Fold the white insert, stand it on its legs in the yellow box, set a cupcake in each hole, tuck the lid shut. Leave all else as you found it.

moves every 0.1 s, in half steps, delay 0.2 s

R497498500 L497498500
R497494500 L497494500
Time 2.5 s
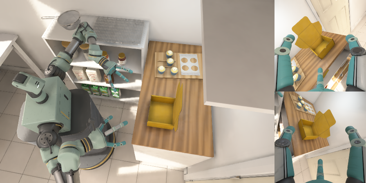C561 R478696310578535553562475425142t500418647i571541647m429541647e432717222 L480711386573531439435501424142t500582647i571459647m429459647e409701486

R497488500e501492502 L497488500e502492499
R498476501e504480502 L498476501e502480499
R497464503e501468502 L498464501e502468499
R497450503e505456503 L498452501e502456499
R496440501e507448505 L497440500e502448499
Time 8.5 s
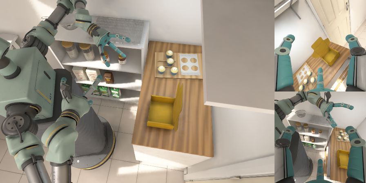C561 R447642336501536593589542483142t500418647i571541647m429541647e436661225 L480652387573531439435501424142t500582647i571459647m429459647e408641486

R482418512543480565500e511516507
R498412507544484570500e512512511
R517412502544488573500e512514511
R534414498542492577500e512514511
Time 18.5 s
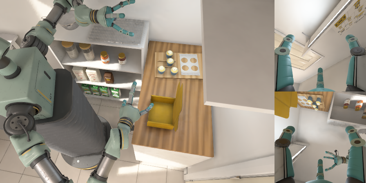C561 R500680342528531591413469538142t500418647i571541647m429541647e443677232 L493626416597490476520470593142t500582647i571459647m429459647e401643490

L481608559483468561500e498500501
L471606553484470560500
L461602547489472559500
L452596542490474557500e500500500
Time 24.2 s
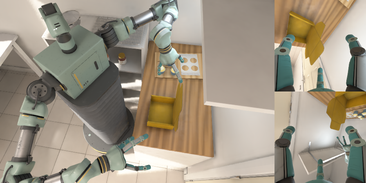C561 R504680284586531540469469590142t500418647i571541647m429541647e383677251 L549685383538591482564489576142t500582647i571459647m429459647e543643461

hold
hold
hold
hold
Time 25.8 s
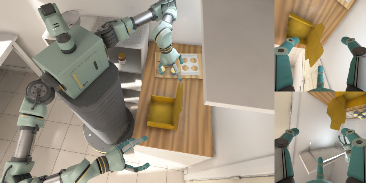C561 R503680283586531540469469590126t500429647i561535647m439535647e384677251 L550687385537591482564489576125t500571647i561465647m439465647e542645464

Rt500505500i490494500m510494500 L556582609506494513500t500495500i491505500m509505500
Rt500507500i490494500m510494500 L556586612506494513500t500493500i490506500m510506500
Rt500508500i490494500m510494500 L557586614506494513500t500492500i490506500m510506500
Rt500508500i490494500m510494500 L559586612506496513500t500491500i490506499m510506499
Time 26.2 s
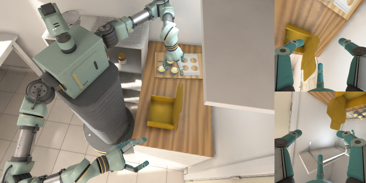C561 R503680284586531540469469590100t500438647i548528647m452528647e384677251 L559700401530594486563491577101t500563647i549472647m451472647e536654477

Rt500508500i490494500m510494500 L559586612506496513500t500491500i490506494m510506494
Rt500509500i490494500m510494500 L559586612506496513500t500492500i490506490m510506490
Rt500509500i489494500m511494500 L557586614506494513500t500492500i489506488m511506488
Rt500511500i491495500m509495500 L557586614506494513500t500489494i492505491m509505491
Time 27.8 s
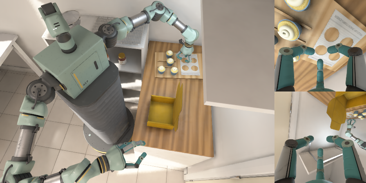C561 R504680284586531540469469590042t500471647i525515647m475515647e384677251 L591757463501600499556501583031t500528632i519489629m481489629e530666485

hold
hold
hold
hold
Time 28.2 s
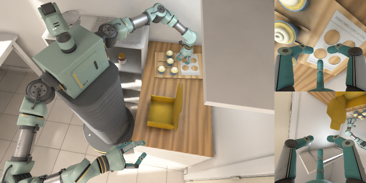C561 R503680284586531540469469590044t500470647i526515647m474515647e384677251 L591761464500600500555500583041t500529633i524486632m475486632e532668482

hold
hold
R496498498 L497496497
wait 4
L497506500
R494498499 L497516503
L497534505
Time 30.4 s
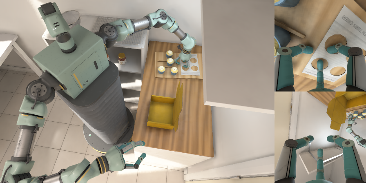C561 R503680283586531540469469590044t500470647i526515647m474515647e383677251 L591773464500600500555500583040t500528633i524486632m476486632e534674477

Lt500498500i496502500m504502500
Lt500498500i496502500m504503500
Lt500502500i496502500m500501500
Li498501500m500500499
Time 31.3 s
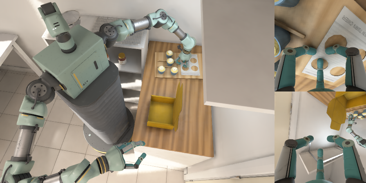C561 R503680283586531540469469590044t500470647i526515647m474515647e383677251 L591773464500600500555500583028t500523633i517490633m481489633e534674477

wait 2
R498496501 L497484500
L497468500
L497444500498500501500
R498498501 L497422500
L498398501493500504500
L496382498488500507500
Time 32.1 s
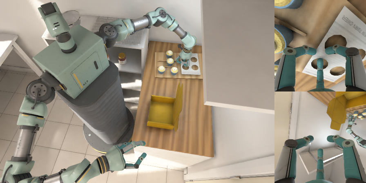C561 R503680283586531540469469590044t500470647i526515647m474515647e384677251 L591769464500600500555500583028t500523633i517490633m481489633e534672479

L481372487479500512500t500495497m506504496
L460372471473500517500m507504496
L435388450470502520500t500494497i494503496m507505495
L416406432470502520500i493504496m508505495
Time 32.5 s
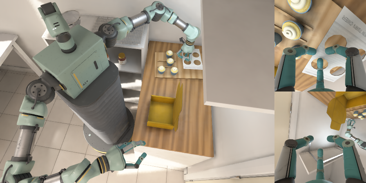C561 R503680283586531540469469590044t500470647i526515647m474515647e384677251 L590751463496600493555508583028t500523633i517490633m481489633e530666484

L400424419470502520500
L392434413470502520500
L387440409470502520500
L387442409470502520500e466492531
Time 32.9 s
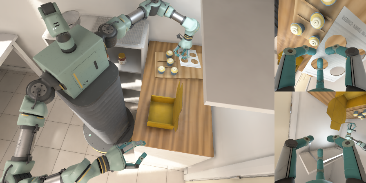C561 R503680284586531540469469590044t500470647i526515647m474515647e384677251 L580738454487597479554525580028t500523633i517490633m481489633e524661491

L387444406470502520500e469496528
Re503506500 L387444406470502520500e471500524
L387444406470502520500e472500520
L387444409470500520500e476498517
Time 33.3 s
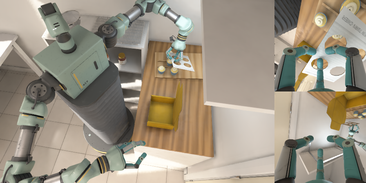C561 R503680283586531540469469590044t500470647i526515647m474515647e384677251 L563729440478591464552542575028t500523633i517490633m481489633e517659497

L387444409470500520500e480498514
L388446408471500518500e483500511
L392444403471502518500
L396444399470502520500
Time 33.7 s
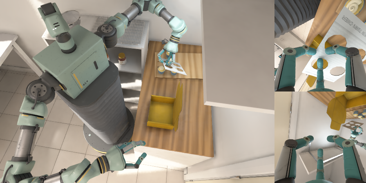C561 R503680283586531540469469590044t500470647i526515647m474515647e384678251 L543720423468580449546560565028t500523633i517490633m481489633e512659501

L407442393470502520500
L419442385470502520500
L431440378470500520500
L439442372468500518500
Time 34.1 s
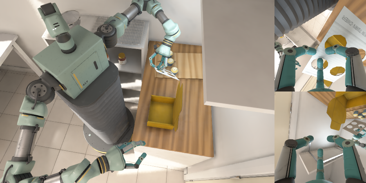C561 R503680283586531540469469590044t500470647i526515647m474515647e384678251 L528711407460568438540573555028t500523633i517490633m481489633e512659501

L446442368468500518500
L451442367470500517500
L452442366470500517500
L452442366470500517500e581508413
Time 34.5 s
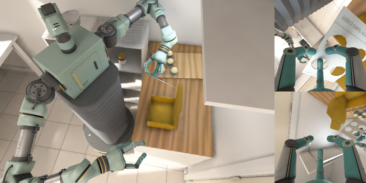C561 R503680283586531540469469590044t500470647i526515647m474515647e384678251 L519702386454553428533585541028t500523633i517490633m481489633e520660495

L451442367470500517500e579506404
L451442367470500517500e576516397
L451442367470500517500e571536388
L451444367471500518500e564558380
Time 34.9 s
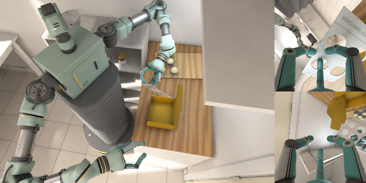C561 R503680283586531540469469590044t500470647i526515647m474515647e384678251 L512693365450536422525593527028t500523633i517490633m481489633e532662483

L452442366470500520500e557574373
L452442366470500520500e547584365
L452440366468500518500e538582357
L453442368468498518500
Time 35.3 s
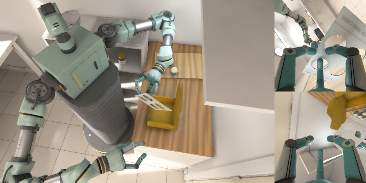C561 R503680283586531540469469590044t500470647i526515647m474515647e384677251 L505684344446519418516598513028t500523633i517490633m481489633e542668465

L454444375471498516500
L457450388474498516500
L466460411479500512500
L475472438485500510500
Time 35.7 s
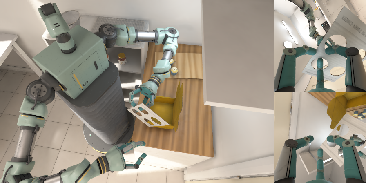C561 R503680283586531540469469590044t500470647i526515647m474515647e384677251 L498675323446501416507600497028t500523633i517490633m481489633e548679443

L486482465
hold
hold
hold
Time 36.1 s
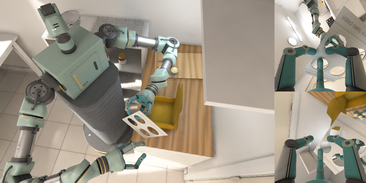C561 R503680283586531540469469590044t500470647i526515647m474515647e384677251 L495671313446492416502599489028t500523633i517490633m481489633e548685429

hold
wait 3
R499496506 L498498507
hold
hold
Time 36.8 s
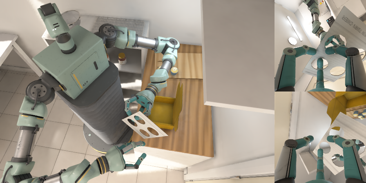C561 R503680283586531540469469590044t500470647i526515647m474515647e384677251 L494670312446491416501599489028t500523633i517490633m481489633e548685428

hold
hold
R500498503
hold
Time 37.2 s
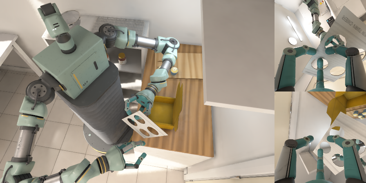C561 R503680283586531540469469590044t500470647i526515647m474515647e384677251 L494671313446491416501599489028t500523633i517490633m481489633e548685428

R501498504
R506498513
R513500525
R526502544
R535504559
R538504565
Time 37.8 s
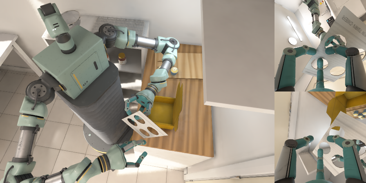C561 R504680285586531540469469590044t500470647i526515647m474515647e385678251 L494671313446491416501599489028t500523633i517490633m481489633e548685428

R536504563
R530502553
R523500541
R513498525
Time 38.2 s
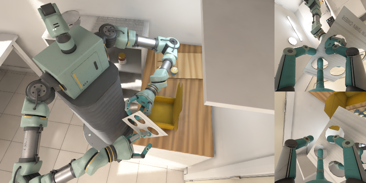C561 R510682294586531541469469590044t500470647i526515647m474515647e393679250 L495671313446491416501599489028t500523633i517490633m481489633e548685428

hold
hold
Rt500505500i496497500m504497500
R498498504t500506500
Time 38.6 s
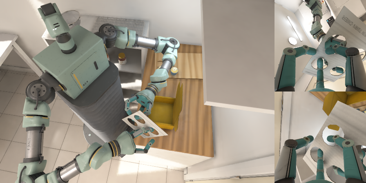C561 R513682298586531540469469590044t500470647i526515647m474515647e397680251 L494671313446491416501599489028t500523633i517490633m481489633e548685428

Rt500506500i495497500m505497500
Rt500505500i495497500m505497500
Rt500506498i493496497m507496497
Rt500513494i485491492m516491492 Li494503496m509505494
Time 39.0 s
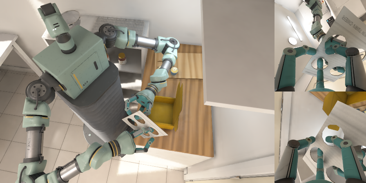C561 R513682298586531540469469590033t500476647i521512647m478512647e398680251 L494671313446491416501599489028t500523633i517490633m481489633e548685428

Rt500499500i500500501m501499500
Rt500496502m499501502
Rt500497502i500500501m501500500
Rt500504499i494497497m506497497
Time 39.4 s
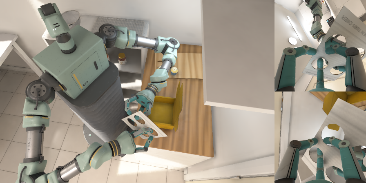C561 R513682298586531540469469590023t500482645i517509646m482510646e398680251 L494671313446491416501599489028t500523633i517490632m481489633e548685428

Rt500499500i500501500m500501500
Rm499501501
Rt500497501i503502501
Rt500495500i505503500m496502500
Rt500491500i508504500m492504500
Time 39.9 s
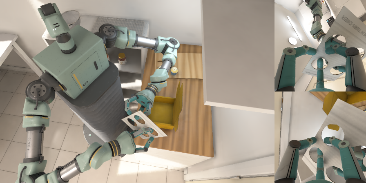C561 R513682298586531540469469590026t500479646i517510646m482511647e398680251 L494671313446491416501599489028t500523633i517490632m481489633e548685428

hold
hold
Rm498501500
hold
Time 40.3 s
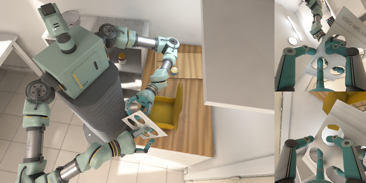C561 R513682298586531540469469590042t500471646i524514646m475515647e398680251 L494671313446491416501599489028t500523633i517490632m481489633e548685428

hold
Lt500493496i494502498
hold
Lt500494496i495502498m508505495
Lt500496497m506504496
hold
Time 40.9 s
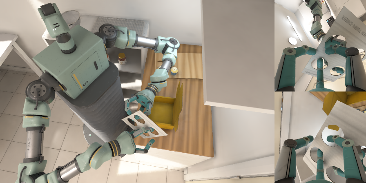C561 R513682298586531540469469590044t500470646i525515647m474515647e398680251 L494671313446491416501599489028t500523633i517490633m481488633e548685428

Li495502498
hold
R498496504
R499496506t500504500i496498500m504498500
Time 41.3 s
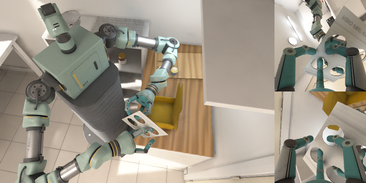C561 R513682298586531540469469590044t500470646i526515647m474515647e398680251 L494671313446491416501599489028t500523633i517490633m481488633e548685428

Rm505497500
Rt500504500i496498500m505497500
Rt500504500i496498500m505497500
Rt500504500i496498500
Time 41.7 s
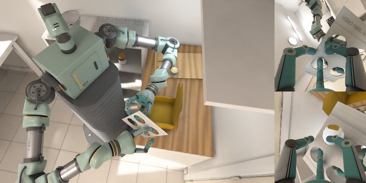C561 R513682298586531540469469590038t500473646i523513647m476514647e398680251 L494671313446491416501599489028t500523633i517490633m481488633e548685428

Rt500501500i499499500m502499499
Rt500504498i493496497m508495496
Rt500510496i486492493m516491492 Lt500495497i494502497m508505495
Rt500515493i481489489m521488488 Lt500494497i494503496
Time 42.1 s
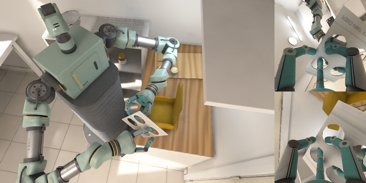C561 R513682298586531540469469590030t500477646i519511647m480511647e398680251 L494671313446491416501599489028t500523633i517490633m481489633e548685428

Rt500510495i487492492m515492492 Lm509505494
Rt500506498i489493494m511493494
R497498503500498500500t500503499i488493493m512492493
Rt500502500i489493493 Li493503496
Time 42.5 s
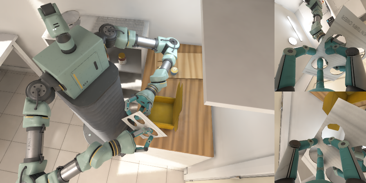C561 R513682299586532540469469590017t500484642i514509644m486509644e398680251 L494671313446491416501599489028t500523633i517489633m481489633e548685428

Rt500501500i490494494m511493493
Rt500500501m510494494
Ri491495495
Rt500499501
Ri492496496m508495496 Lt500495497i495503497m507504496
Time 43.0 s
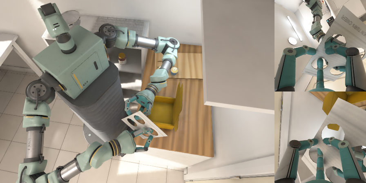C561 R513682299586532540469469590017t500485642i514509644m485509645e398680251 L494671313446491416501599489028t500523633i517489633m481489633e548685428

Rt500499501i493497496m508496496 Lt500498499i498501499m502501499
Lt500501500i501500500m499500500
Lt500502500i502499500m498499500
Rt500503500i493496497m508496496 Lt500507500i508496500m494496500
Ri494497498m507496497 Lt500507500i509495500m494496500
Rt500502500i495497498
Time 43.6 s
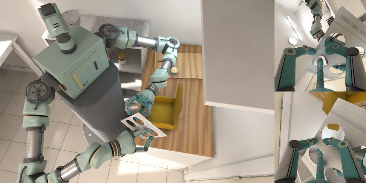C561 R513682298586532541469469590017t500482644i513508644m487508644e398680251 L494671313446491416501599489028t500524633i517489633m480489632e548685428

Rt500499500i497498498m504497498 Li503498500
Rt500501500i495497498m506497497
Rt500507497i487493493m513492492 L501498507
Rt500514493i479488486m522488485 L506498513t500499500
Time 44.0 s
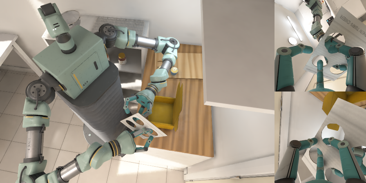C561 R513682298586532541468469590017t500483644i514508644m487508645e398680251 L494671313446491416501599489044t500531633i526485633m475485633e548685428

Rt500514493m522487485 L513500525
L518500534
Rt500509496m519487486 L518500534
L514500530
